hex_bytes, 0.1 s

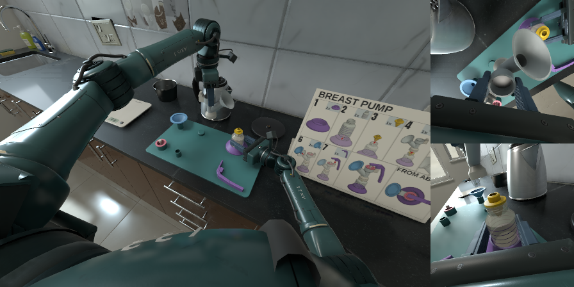R 92 474 481, -67 13 73, 74 1 67, 47. L -20 325 543, 2 100 1, 18 1 -98, 43. Base. Head 19 46. Camera 528, 0 72 70, 100 0 0

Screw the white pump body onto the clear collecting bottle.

800800800800800800A9A85085E7F67FE800620B33800800800800800
